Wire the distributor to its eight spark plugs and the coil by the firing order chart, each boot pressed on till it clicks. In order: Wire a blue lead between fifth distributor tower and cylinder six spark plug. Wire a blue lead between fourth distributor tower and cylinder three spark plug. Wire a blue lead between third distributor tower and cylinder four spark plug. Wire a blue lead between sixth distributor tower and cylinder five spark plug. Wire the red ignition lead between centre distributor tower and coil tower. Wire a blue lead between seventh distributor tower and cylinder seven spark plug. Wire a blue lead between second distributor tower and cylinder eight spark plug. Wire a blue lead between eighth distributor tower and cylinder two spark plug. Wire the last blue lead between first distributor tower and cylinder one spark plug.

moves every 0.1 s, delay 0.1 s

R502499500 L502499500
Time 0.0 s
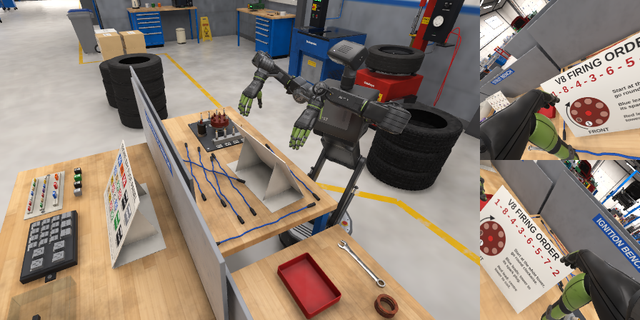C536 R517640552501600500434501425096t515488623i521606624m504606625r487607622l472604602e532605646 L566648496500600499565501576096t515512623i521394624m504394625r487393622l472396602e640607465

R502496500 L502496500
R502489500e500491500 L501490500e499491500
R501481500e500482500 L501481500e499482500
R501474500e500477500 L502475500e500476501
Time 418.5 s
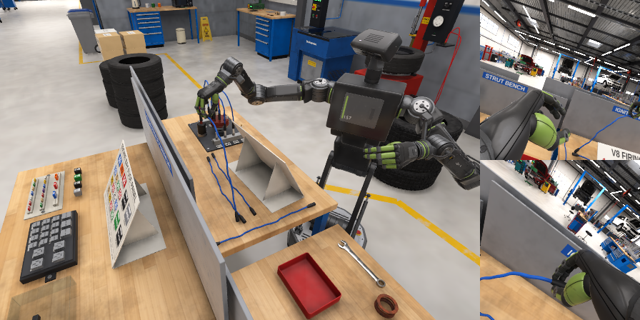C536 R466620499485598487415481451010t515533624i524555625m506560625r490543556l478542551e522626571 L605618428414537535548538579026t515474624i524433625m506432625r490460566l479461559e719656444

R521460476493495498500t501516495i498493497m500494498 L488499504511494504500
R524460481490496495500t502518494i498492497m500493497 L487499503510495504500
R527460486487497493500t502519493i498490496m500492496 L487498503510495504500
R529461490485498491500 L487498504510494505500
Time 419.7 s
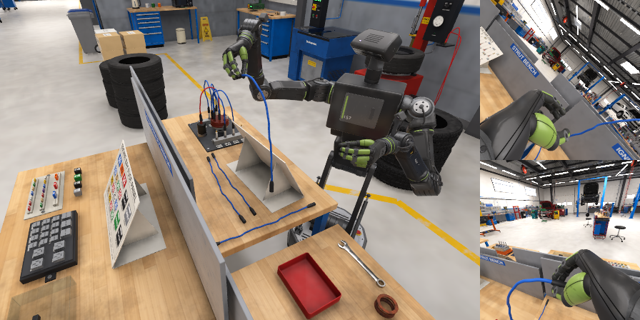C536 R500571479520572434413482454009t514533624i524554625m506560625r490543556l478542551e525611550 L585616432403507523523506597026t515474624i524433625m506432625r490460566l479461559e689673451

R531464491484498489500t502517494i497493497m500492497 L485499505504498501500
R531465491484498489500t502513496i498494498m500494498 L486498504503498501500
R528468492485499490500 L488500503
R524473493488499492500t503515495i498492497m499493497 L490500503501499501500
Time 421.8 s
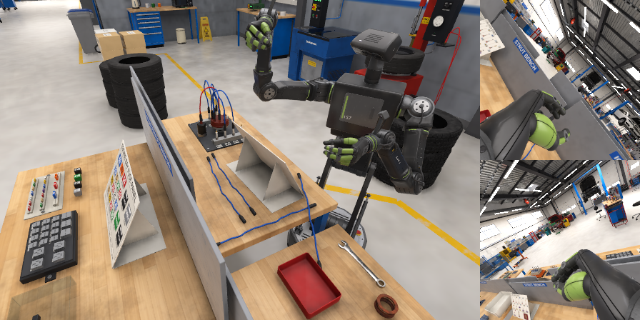C536 R520547471535537414410488458000t515542623i524551625m506551625r490540560l479540554e529606538 L574616434402504519519500598026t515474624i524433625m506432625r490460566l479461559e674675456

Rl500500501 B485507477
B474512461
B464516447
B457519437
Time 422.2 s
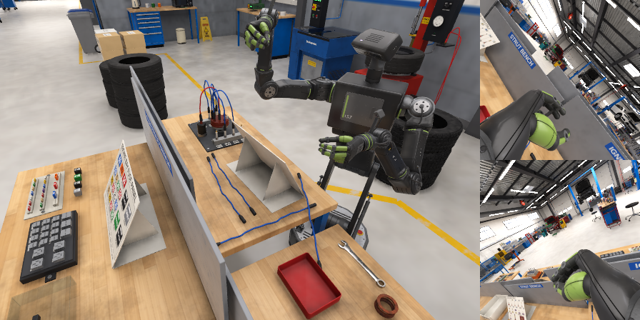C536 R520548482530537412408489463000t515542623i524551625m506552625r490541560l479541554e534606550 L571617442403504525525500597026t515474624i524433625m506432625r490460566l479461559e674675458

B453522431
B453523430
B455521433
B460519439
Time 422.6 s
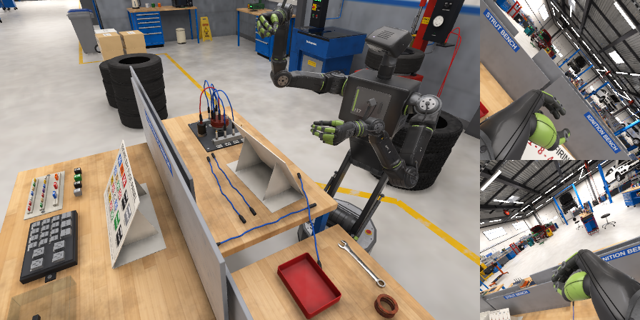C536 R529546518514537408403488480000t515542623i524551625m506552625r490541560l479541555e556606584 L572616469409504542542501591026t515474624i524433625m506432625r490460566l479461559e674675466

B466516449
B475511462
B486506479
hold
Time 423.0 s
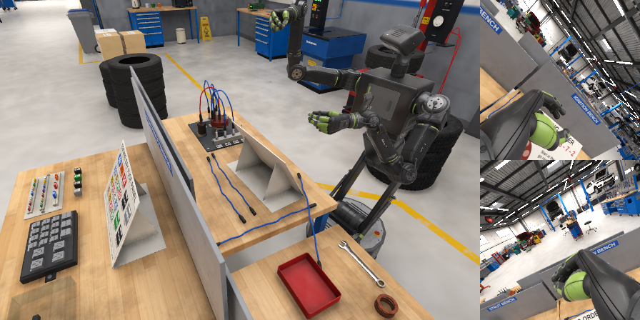C536 R542546549497537407401488498000t515542623i524551625m506551625r490541560l479541555e576606606 L576616493418503557557500582026t515474624i524433625m506432625r490460566l479461559e675675472

R496501497
L497501498
hold
hold
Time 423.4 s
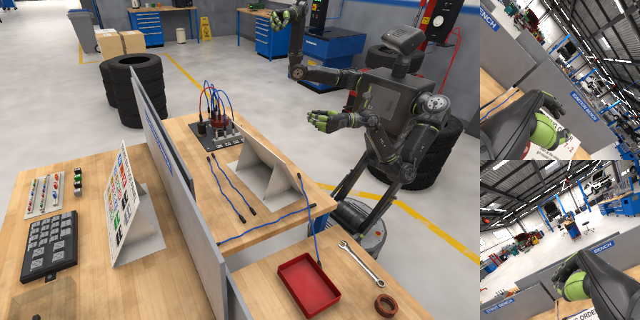C536 R541547550497537407401488499000t515542623i524551625m506551625r490541560l479541555e578606608 L574617494419504558558500581026t515474624i524433625m506432625r490460566l479461559e675675472

hold
hold
hold
hold
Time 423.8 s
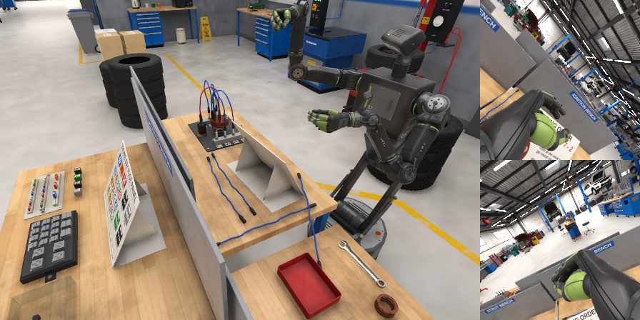C536 R542546551496537407401488499000t515542623i524551625m506551625r490541560l479541555e578606608 L575616495419503558558501581026t515474624i524433625m506432625r490460566l479461559e675675473

hold
R504511498t501502500i499499500m501500500r500500501 L507499496496502500500
R506525497501500500500t500495501i500505501m501506501r500500502l500500502 L514499492491504501500
R506538495t500487501i500513501m500513501r500498503 L518499487488506501500
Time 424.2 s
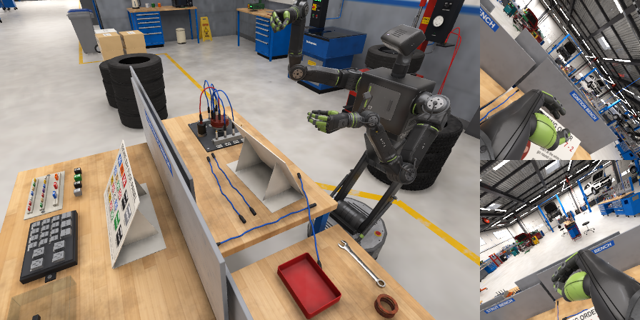C536 R542549550496537407401488499000t515542624i524551625m506552625r490541560l479541555e578608608 L576616494419505559559502581026t515474624i524433625m506432625r490460566l479461559e676674471

R506545493502499501500t500485500i502517500m500514500r500498504 L520499485486508501500
R506550493t500489500i500511500r500499503l500500502 L522500484484509501500
R506552493502500500500 L523500484483509501500
R506552493503500500500r500501501 L523499484483509501500
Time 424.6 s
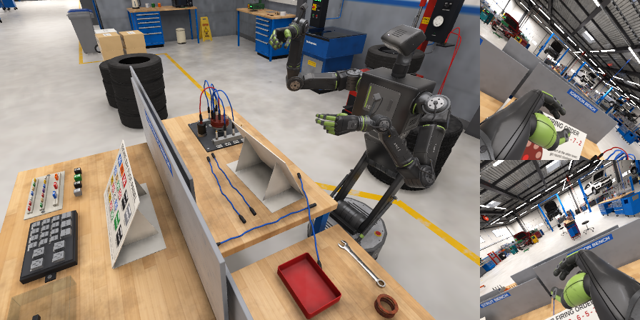C536 R544568548497539408401487498023t515528624i525566626m506566625r490539564l478541557e577625612 L584617489426517565567519572026t515474624i524433625m506432625r490460566l479461559e687669458

R506552493r500501501l501499502 L523499484483509501500
R506553493502499500500 L522500484483508501500
R506553493502499500500l500499501 L522500485483509501500
R505553493503500500500 L522500485484509501500
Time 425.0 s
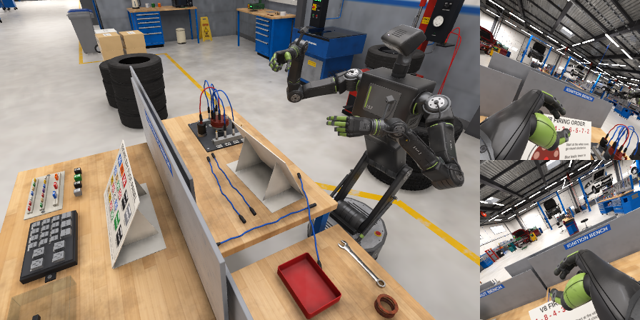C536 R546591545497542409401487498026t515526624i524567626m506567625r490540566l479540559e581645617 L593618482434534567575536555026t515474624i524433625m506432625r490460566l479461559e702658446

R505553493503500500500 L522499485483509501500
R506553493 L522500486483509501500
R506553492503500500500 L522500486483509501500
R508550491506500500500 L522500486483509501500
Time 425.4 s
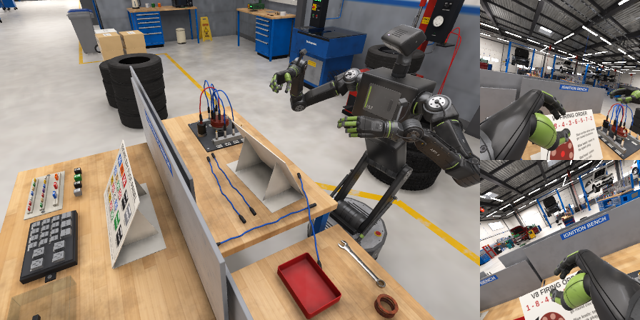C536 R549615542497545411401487497026t515526624i524567626m506567625r490540566l478539560e590661623 L603619475443550565581548535026t515474624i524433625m506432625r490460566l479461559e713648440

R512547489509500500500 L522500486483509501500
R516544485512501499500 L523500487482509501500
R518541483515502499500 L523500487482509501500
R520539481517502499500 L522500487483509501500
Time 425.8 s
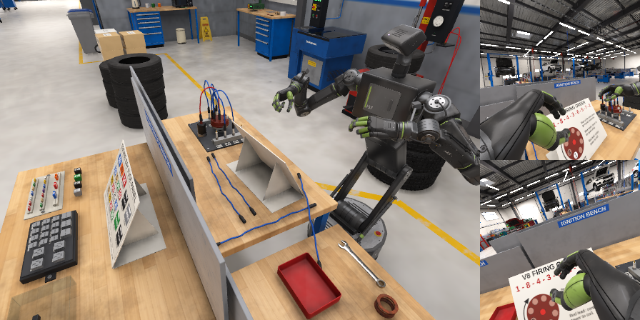C536 R553636537497556417401488496026t515526624i524567626m506567625r490540566l478539560e598671625 L613620469450565557583554511026t515474624i524433625m506432625r490460566l479461559e719645439

R521539480519502499500 L522501487483509501500
R522538480520502498500 L522501487483509501500
R522538481519502498500e495499477 L522501487483509500500
R522539481519502499500 L522500488482509500500
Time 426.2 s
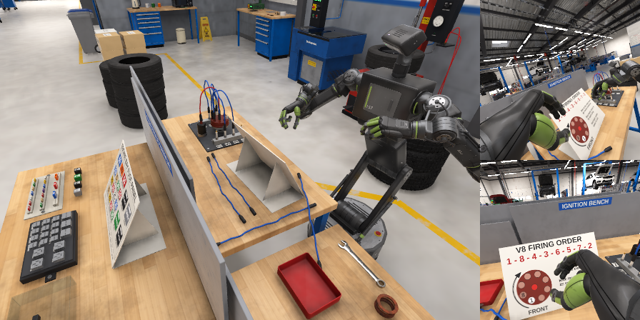C536 R561652530496574432401490496026t515526624i524567626m506567625r490540566l478539560e597672618 L621621463455576547583555489026t515474624i524433625m506432625r490460566l479461559e723643438

R521539481519502499500 L521500489483508501500
R522539480519502498500 L519500490485508501500
R522539480519502498500 L517501491487507500500
R521540480519502499500 L512500494491505500500
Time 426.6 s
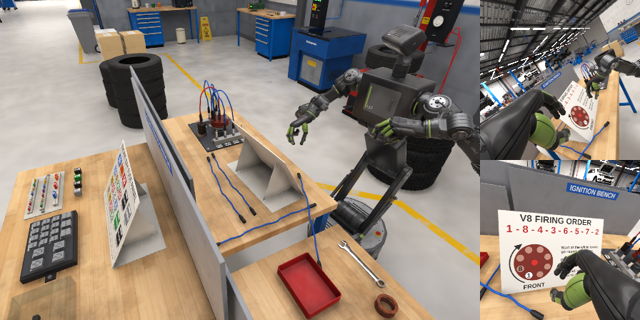C536 R570670523495590456400493496026t515526624i524567626m506567625r490540566l478539560e597673606 L630622457460586532579550465026t515474624i524433625m506432625r490460566l479461559e726639438

R519540481518502499500 L507499497494503500500
R517540484515502499500e508503473 L504499500
R513539487512502499500e508504480
R508535492508501499500e509505488
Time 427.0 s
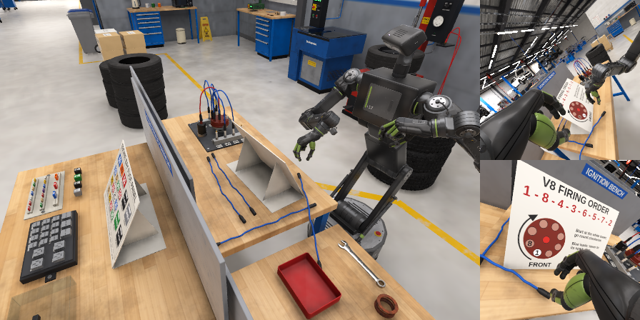C536 R580690515496599484400496498026t515526624i524567626m506567625r490540566l478539560e600675592 L635623454461589524576545454026t515474624i524433625m506432625r490460566l479461559e727638438

R504529495504500499500
R502520498
R501512500
R500505501
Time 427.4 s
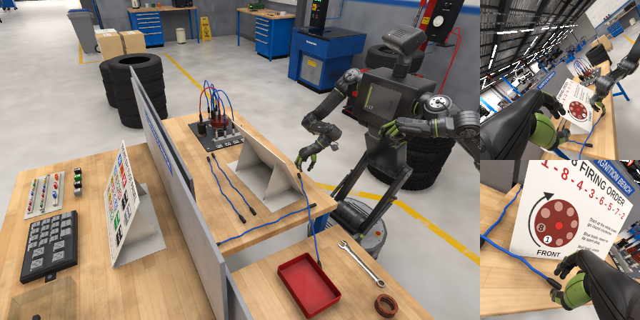C536 R582703512497600493400497499026t515526624i524567626m506567625r490540566l478539560e604677589 L635623454462589524576545454026t515474624i524433625m506432625r490460566l479461559e727638438

R500501501
hold
R500499501
hold
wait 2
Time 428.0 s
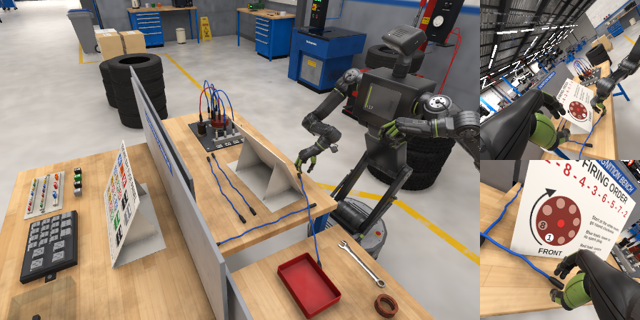C536 R582704512497600492400497499026t515526624i524567626m506567625r490540566l478539560e604678590 L635623454462589524577545454026t515474624i524433625m506432625r490460566l479461559e727638438

hold
R500499503 L499498503
R499499503
L500499503
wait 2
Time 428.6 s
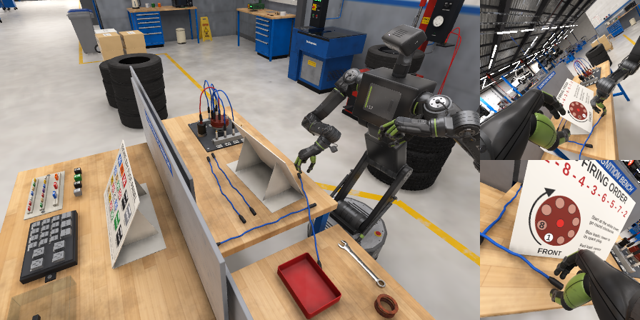C536 R582705512497600492400497499026t515526624i524567626m506567625r490540566l478539560e604678590 L635622454462589524577545454026t515474624i524433625m506432625r490460566l479461559e727638438

R496503502500501500500
R491508503
R490511504501501500500
R493513503
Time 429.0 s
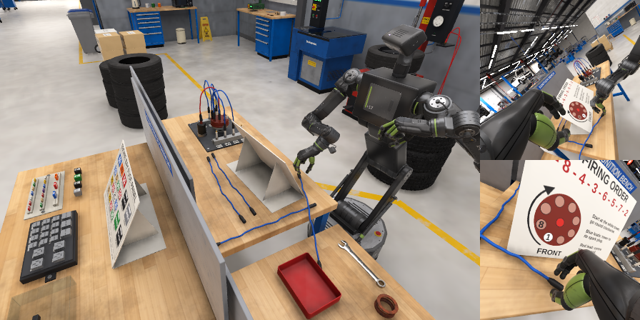C536 R581706513497600492400497499026t515526624i524567626m506567625r490540566l478539560e604678591 L635623454462589524576545454026t515474624i524433625m506432625r490460566l479461559e727638438

R496513501500501500500
R499512501
R500509500
R500507501
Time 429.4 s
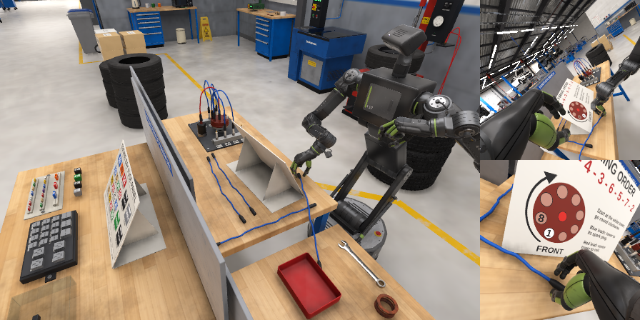C536 R578711513497600493400497501026t515526624i524567626m506567625r490540566l478539560e605679592 L635623454462589524577545454026t515474624i524433625m506432625r490460566l479461559e727638438

R500503501
hold
hold
Rt500505500i500493499m500495500
hold
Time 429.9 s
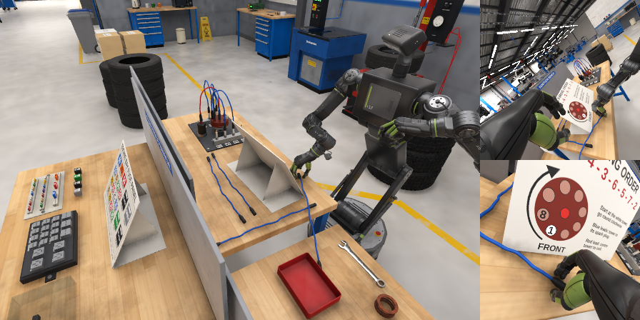C536 R578714513497600493400497501026t515526624i524567626m506567625r490540566l478539560e606679592 L635623454462589524577545454026t515474624i524433625m506432625r490460566l479461559e727638438

Rt500505500i500494500m500495500
Rt500504500i500496500m500495500
Rt500504500i500496500m500495500
Rt500499500i500495500m499500500
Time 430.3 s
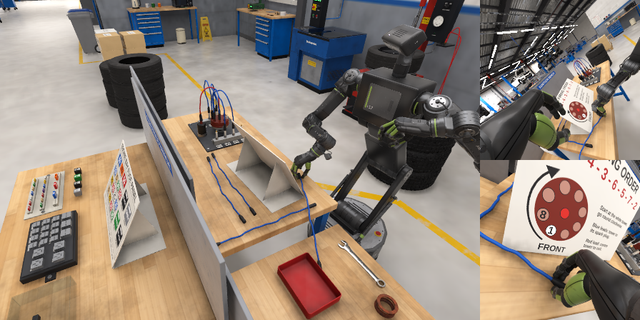C536 R578714513497600493400497501014t515532625i524560625m506561625r490540566l478539560e606679592 L635623454462589524577545454026t515474624i524433625m506432625r490460566l479461559e727638438

Rt500505498i499498499m500498499
Rt501513496i499496498m500495498r500500498l501500498
Rt502520493i498494497m500492496r500500497
Rt502520493i498492497m499491496l501500497
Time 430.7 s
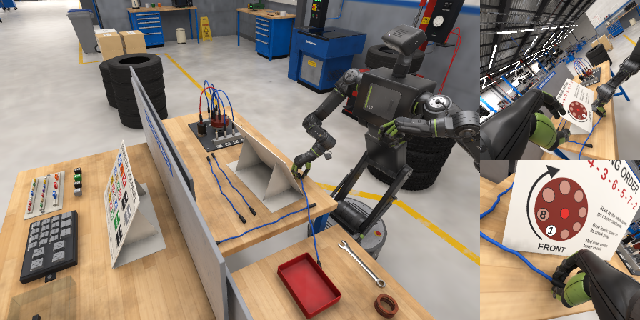C536 R578714513497600493400497501011t515532624i524558625m506560625r490540565l479539559e606679592 L635623454462589524577545454026t515474624i524433625m506432625r490460566l479461559e727638438

Ri498491497r500500497
Rt502518494r500500497l500500498
Rr500500497l500500498
Rr500500497l500501498
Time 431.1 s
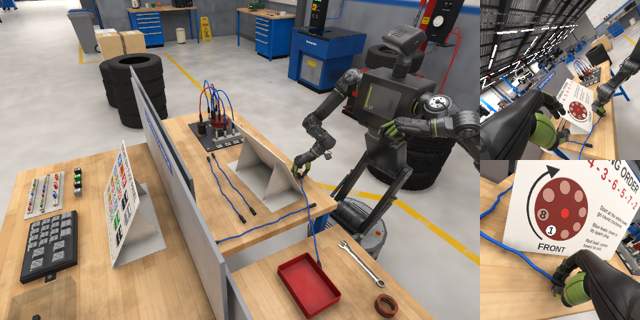C536 R578714513497600493400497501010t515534624i523558625m506559625r491540562l479539556e606679592 L635623454462589524577545454026t515474624i524433625m506432625r490460566l479461559e727638438

hold
R500498501r500501497l500501498
R500491501 L499500501502499499500
R500482500500500501500e493493496 L498501499504499499500
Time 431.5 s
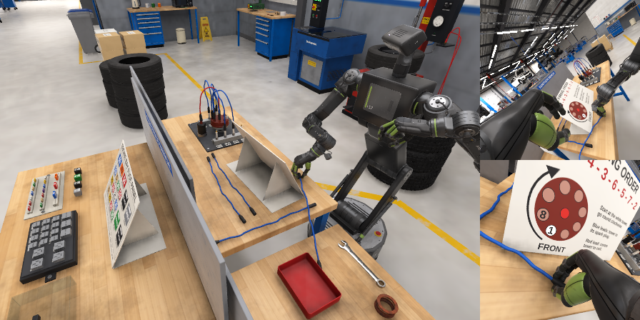C536 R578714513497600493400497501010t515534624i523558625m506559625r491540558l479540553e606679592 L635623454462589524577545454026t515474624i524433625m506432625r490460566l479461559e727638438

R500473496499498502500r499501499l500501498 L497503498506499498500
R499468493500497502500 L497503498507498498500
R499462487500496502500 L497504498507498498500
R498458483499495503500t501518494r500502499 L497504497507498498500
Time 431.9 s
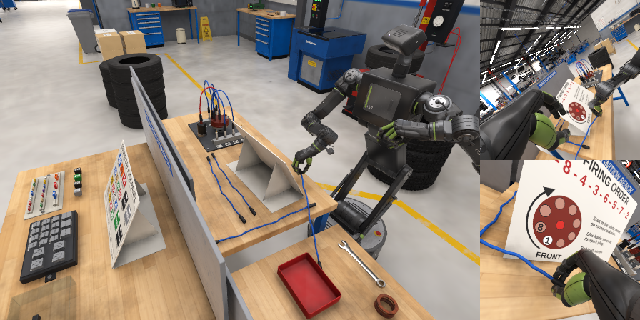C536 R577704511495600493400495498010t515534624i523558625m506559625r490541557l478542551e603676589 L634624453463588530579547459026t515474624i524433625m506432625r490460566l479461559e726639438

R497455479499494504500 L496504497508497497500
R496454477499493505500e489475476 L496504497509497497500
R496454475499492505500e489473476 L496505497509498497500
R496453474498492505500e491473476 L495505497510497497500
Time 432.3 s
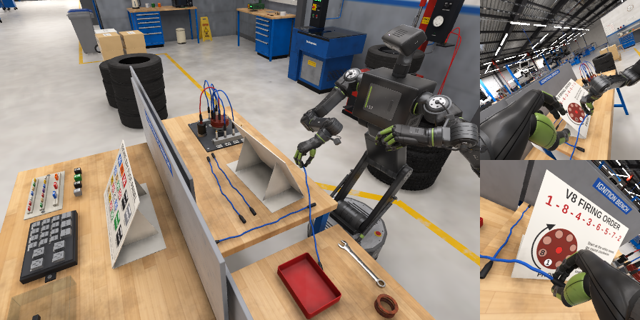C536 R576686502490599491401489490010t515534624i523558625m506559625r490543556l478542551e599668580 L632626452465585540582548468026t515474624i524433625m506432625r490460566l479461559e726641438

R496453474498492505500 L495505497510497497500
R496452474498492505500 L496505496510497497500
R496453474499492505500 L496506496510497496500
R496454474499492506500 L495506497510497496500
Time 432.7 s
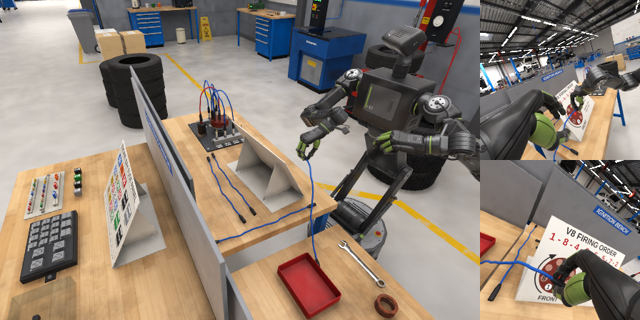C536 R573669491485598488404483480010t515534624i523558625m506559625r490543556l478542551e596656570 L630628450467581549584549477026t515474624i524433625m506432625r490460566l479461559e724643439

R495453474498492506500 L495506497510497497500
R496453475498492505500e496461483 L496506496509497497500e498503501
R497453475498491505500e493451488 L496505496510497497500e498503501
R496453474498491505500e494445491 L496505497510497497500e497503501
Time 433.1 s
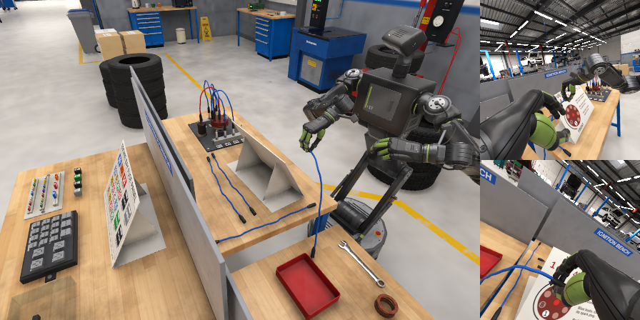C536 R571647477479597484409475468010t515534624i523558625m506559625r490543556l478542551e595641561 L628631448469573561588546490026t515474624i524433625m506432625r490460566l479461559e724645439

R496454474498492505500e499445492 L495505497510498497500
R497454475498492505500e505446491 L495506497510498497500e496504501
R497455477498492505500e508449492 L496506497510497497500e496505501
R496456481497493504500e511453494 L497506497509497497500
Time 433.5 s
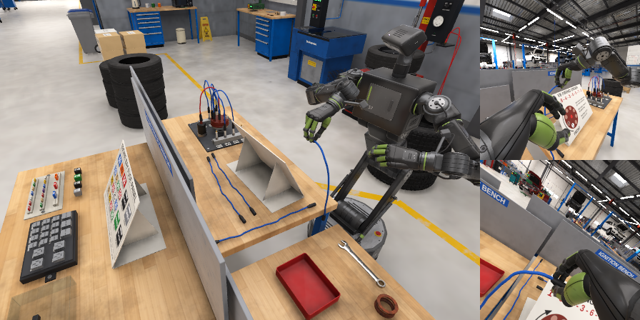C536 R568630466475595480415469458010t514534624i523558625m506559625r490543556l478542551e594618557 L626633446469565569590544499026t515474624i524433625m506432625r490460566l479461559e723647440

R497460490494494501500e506462502 L496505497509497497500
R497465499492495499500e500473509 L495506497510497496500
R496473508491496497500e493486514 L495506497510497496500
R497480513490498496500 L495506498510497497500
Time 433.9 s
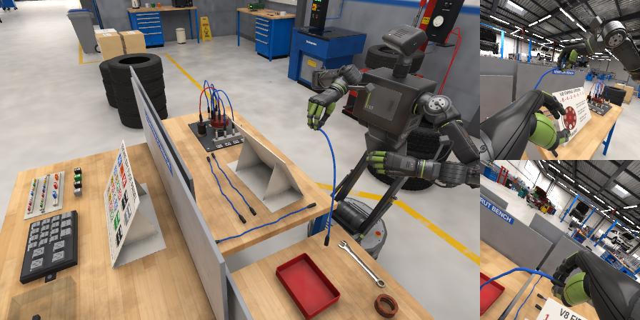C536 R567610459474592471421463452010t514534624i523558625m506559625r490543556l478542551e596601558 L624636444469555578592538510026t515474624i524433625m506432625r490460566l479461559e722649441

R498483517490499495500 L496506497510497497500
R499484519490498494500 L496506496510497497500
R500485521489498493500 L496506497510497497500
R500487522489499493500 L496506497510497497500
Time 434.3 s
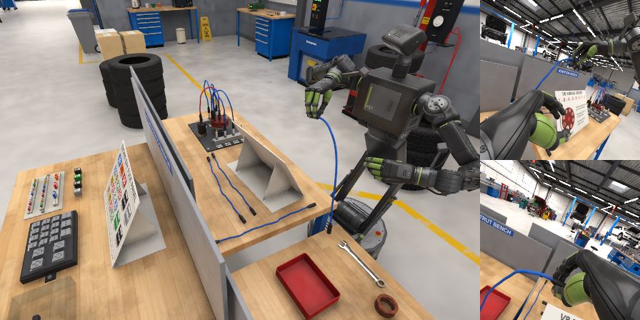C536 R565603464481589458419462455010t514534624i523558625m506559625r490543556l478542551e590601566 L621639442468544584593531519026t515474624i524433625m506432625r490460566l479461559e721651441

R499487523489499493500 L496506497510497497500
R499487523489499492500 L496506497510498497500
R499487523489499492500 L496506498510498496500
R499487523489499493500 L496506498509497496500
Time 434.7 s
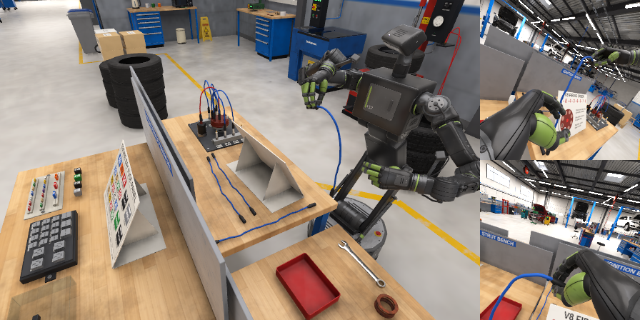C536 R565597472491582443416463460010t514534624i523558625m506559625r490543556l478542551e584605576 L619642441466532589593523527026t515474624i524433625m506432625r490460566l479461559e720654442

R499487523489499493500 L496506497509497497500
R499487523489499493500 L496505498510497497500
R499487523489499493500 L496505499509497497500
R499488522489499492500 L496506500509497497500
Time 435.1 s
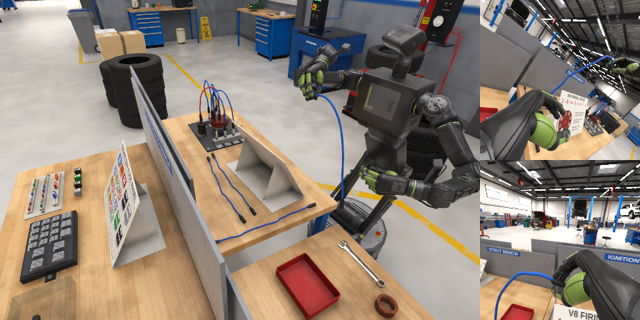C536 R565592481500572431412466465010t514534624i523558625m506559625r490543556l478542551e580610586 L617644439464520591593514534026t515474624i524433625m506432625r490460566l479461559e719656443

R499488522489499492500 L495505502508498498500
R499488522490499493500 L495504504507498498500
R500488523490499493500 L495503506506498498500
R500488522489499493500 L495503508505499498500
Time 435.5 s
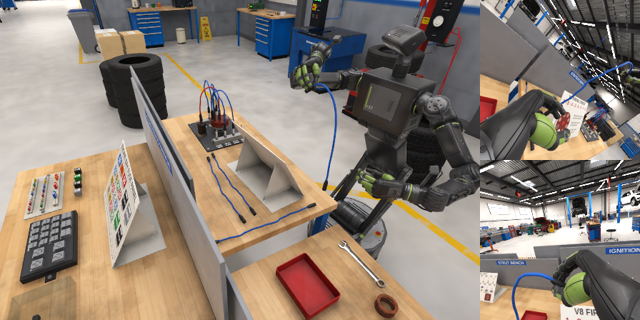C536 R565587489508560420409471469010t514534624i523558625m506559625r490543556l478542551e578615593 L615646439461510592592506538026t515474624i524433625m506432625r490460566l479461559e718658445

R500488521489499493500 L495502509504499499500
R500489520490499494500 L495501510503499499500
R500490518492499495500 L495500510502499499500
R499492515493499495500 L496500510
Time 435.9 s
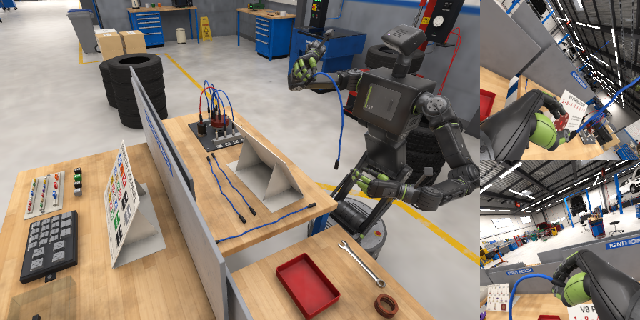C536 R565582497514546412407476473010t514534624i523558625m506559625r490543556l478542551e577620600 L612648442460505592592502540026t515474624i524433625m506432625r490460566l479461559e718660446

R500494512494499496500 L497500509501500500500
R500494510495499497500 L497500508501500500500
R500495509496500497500 L498499507
R501496507497500498500 L499499506
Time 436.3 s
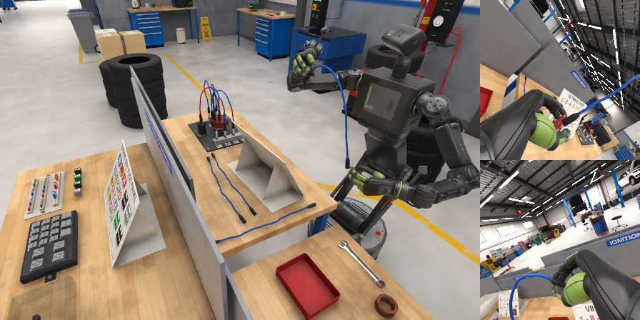C536 R565579501517538409406478474010t514534624i523558625m506559625r490543556l478542551e577622604 L611648445460504591591501540026t515474624i524433625m506432625r490460566l479461559e718661446

R501497504498500499500 L499499504
Rt503517494i499490496
hold
hold
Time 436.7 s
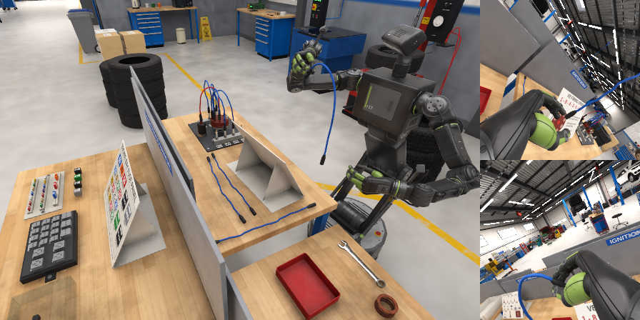C536 R565578503518534408405480474010t514534624i523558625m506559625r490543556l478542551e577623605 L610648447460504591591500540026t515474624i524433625m506432625r490460566l479461559e718661446

hold
R501499502
hold
hold
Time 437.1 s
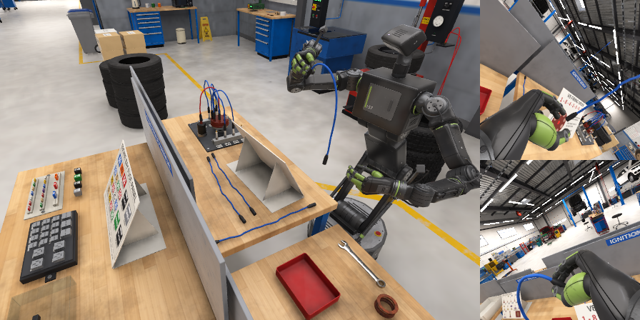C536 R565578503518534408405480474010t514534624i524557625m506559625r490543556l478542551e577623605 L610648447460504591591501540026t515474624i524433625m506432625r490460566l479461559e718661446

hold
hold
hold
hold
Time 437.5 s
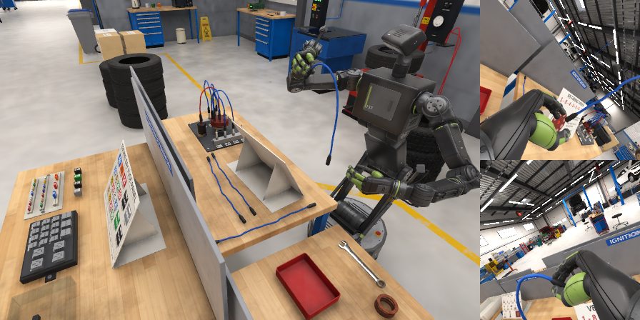C536 R565578503518534408405480474010t514534624i524557625m506559625r490543556l478542551e577623605 L610648447460504591591501540026t515474624i524433625m506432625r490460566l479461559e718661446

hold
hold
hold
hold
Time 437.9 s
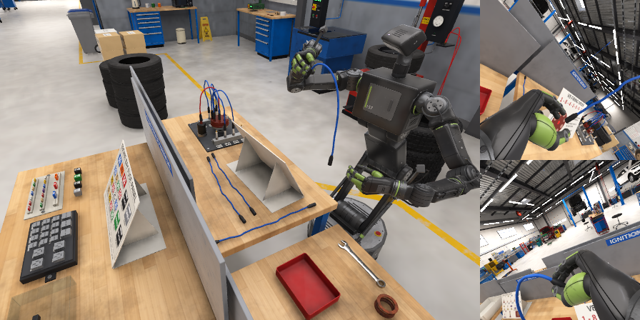C536 R565578503518534408405480474010t514534624i524557625m506559625r490543556l478542551e577623605 L610648447460504591591501540026t515474624i524433625m506432625r490460566l479461559e718661446

hold
hold
hold
hold
